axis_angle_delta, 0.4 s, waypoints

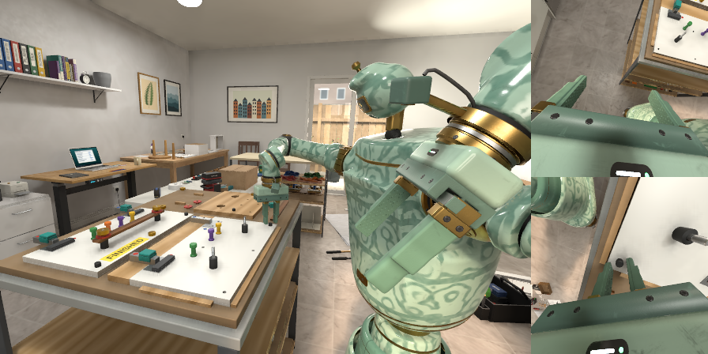R 385 -225 57, 0 0 -100, 98 22 0, 25. L 370 372 254, 54 -22 -81, -38 -92 -1, 110. Base. Camera 520 610 376, -13 -97 -20, -99 13 2

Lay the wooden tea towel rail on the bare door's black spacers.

right position: -2.2 -5.8 2.4; rotation: 0.00 -0.02 -1.00 8.6; gripper: 2.8
left position: 0.0 0.0 0.0
base: 0.0 0.0 0.0
